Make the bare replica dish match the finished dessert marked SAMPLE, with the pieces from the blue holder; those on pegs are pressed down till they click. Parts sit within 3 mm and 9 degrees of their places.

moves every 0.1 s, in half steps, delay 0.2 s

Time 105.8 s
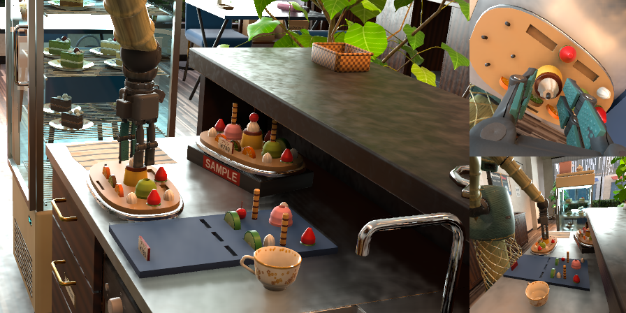C518 R458641660501600500566500425043e432500578

R502456486500494500500
R502450473500488500500e483490448
R508458455498480500500e486498429
R511474436498472500476
R512490426500468500500
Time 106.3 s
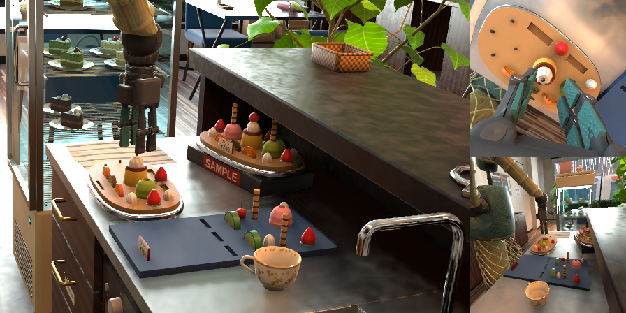C518 R458631655501600500571499429043e429497570

R512500424500466500500e490524413
R512508422498464500500e494532414
R513516421498464500500
R515520421500464500500
R514520421500466500500
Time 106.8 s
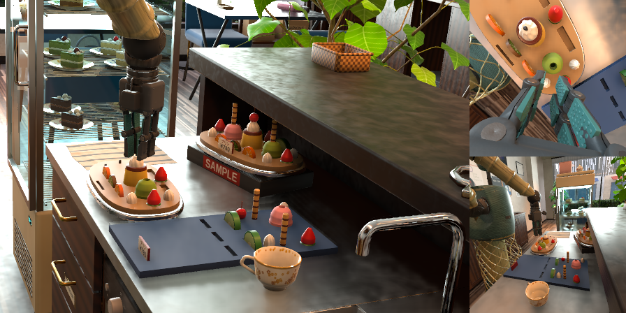C518 R462631632501600500591499459019e425504542

R512518422498466500500e484536424
R512520422498466500500e482540424
R513522421500464500500e478538426
R513520421500464498500e474538431
R513520421498466498500e473538433
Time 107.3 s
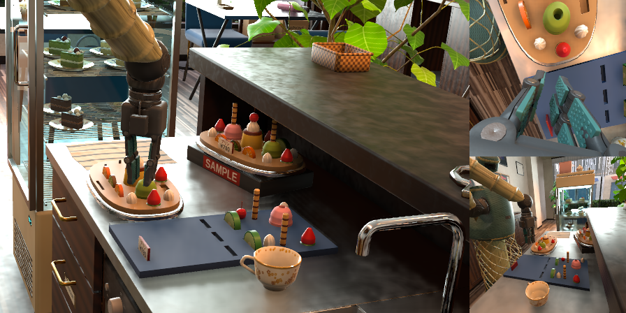C518 R465636612500600500599500488019e421512524

R513522421498466500500e473540435
R514524423498466500500e471540437
R512526424498466500500e470540442
R510526428498468500500e471540447
R510526438498472498500
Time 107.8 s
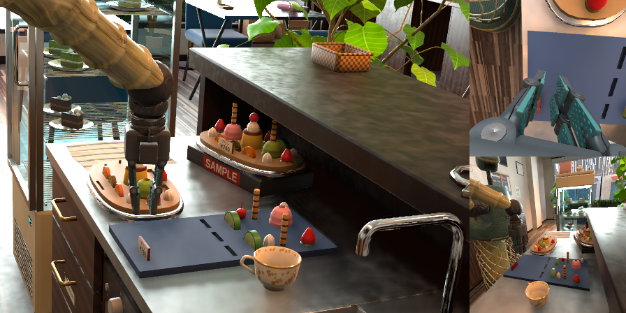C518 R469643590500600500598500522019e413523505

R506524459500480498500
R505520479500490500500
R501512492498496500500
hold
hold
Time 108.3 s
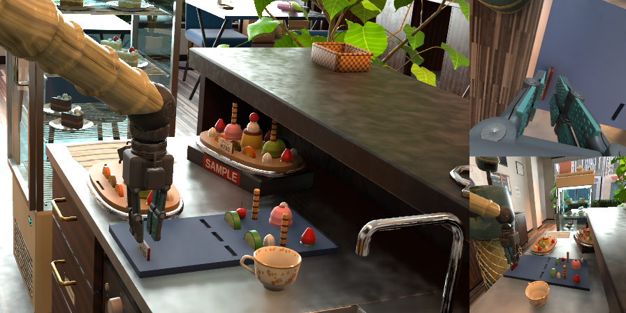C518 R471649578500600500592500540019e408532495

R500498502
R500502502
R500512502
R500524500
R500530500
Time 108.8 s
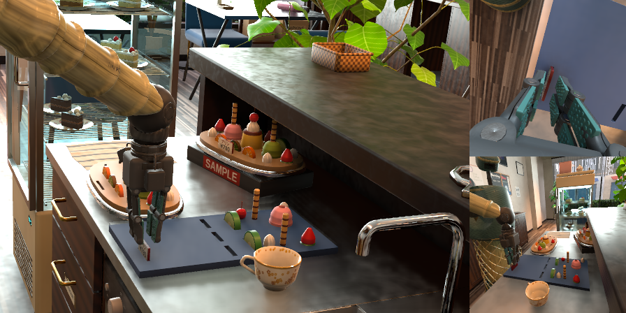C518 R471650578500600500591500540019e408532495

R500526502
R498518502e508514499
R498510500e504510497
hold
hold
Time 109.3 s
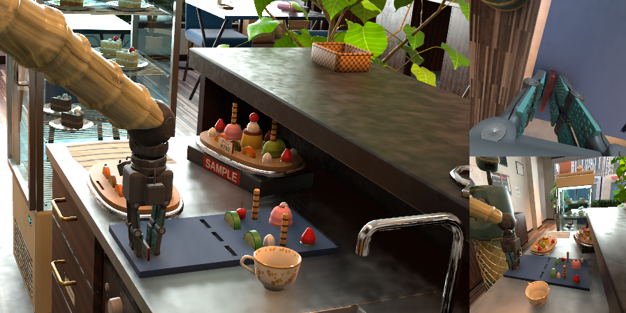C518 R471657578500600499591500540019e412534496

R498500502500500500481
hold
hold
hold
hold
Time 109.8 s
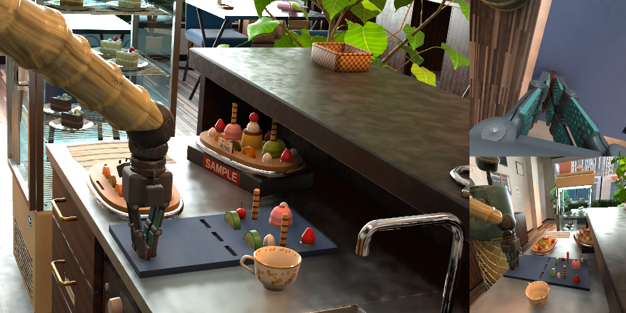C518 R471657578500600500591500540004e412534496

R500498500
R500496500
R500486502
R499476506
R491470519
R483470539
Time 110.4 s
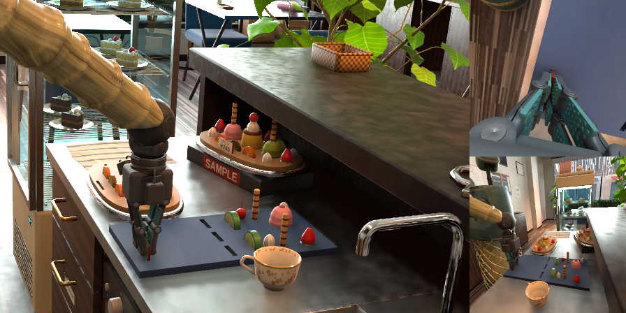C518 R471655578500600500591500540004e411534496

R472474562e518480528
R465478582502500502500e528476541
R462484590e536470554
R458488594e539470561
R459492596502502502500e541472565
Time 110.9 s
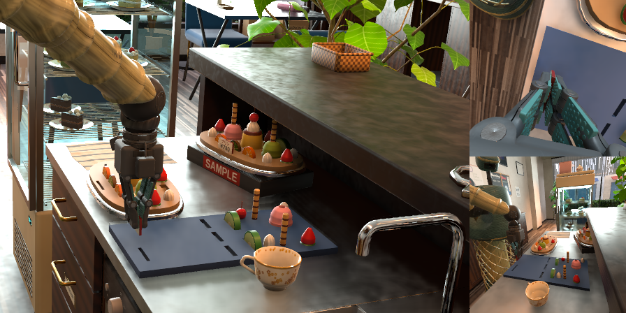C518 R464648593500600500591500540004e414528503

R459492596504502501500e540474569
R458494595e540476573
R456496595e539478577
R459496596504500501500e537480582
R458498595e535482582
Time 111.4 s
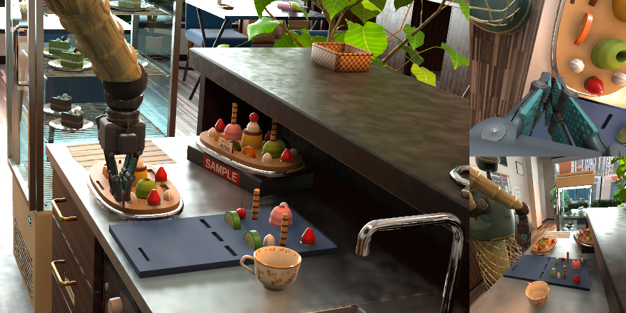C518 R452646622500600501592500540004e428518527

R458498593e534486584
R462502590e532490584
R468506577502500502500
R474510560
R483514537
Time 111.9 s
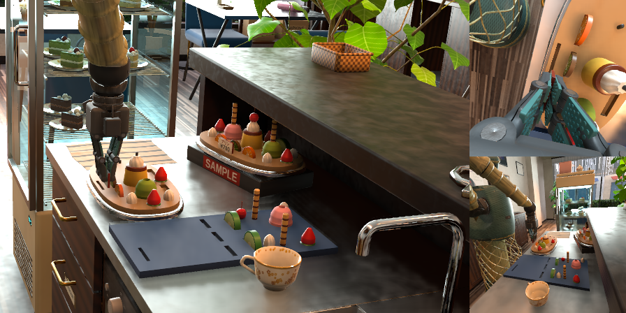C518 R441646646499600502592500540004e437514551

R492516517
R499510506502500500500
hold
hold
hold
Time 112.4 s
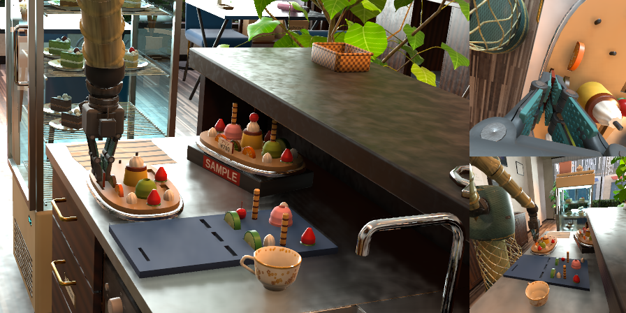C518 R439649652499600503592500540004e439514558

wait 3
R500500500
hold
hold
R500506500
R498510502
R498508502
R498504500
R498504498
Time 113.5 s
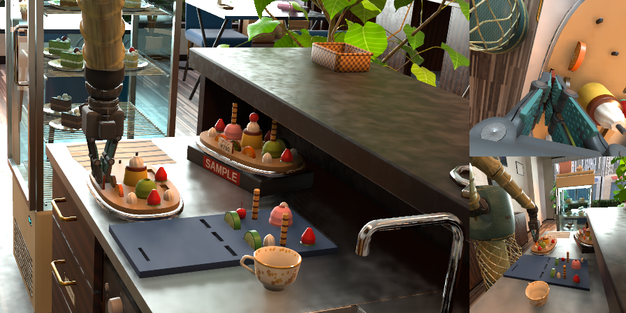C518 R439650652499600503592500540004e440514559

hold
R500506498
R502508498
R500510500496500499500e506502513
R500512502491500495500e506498531
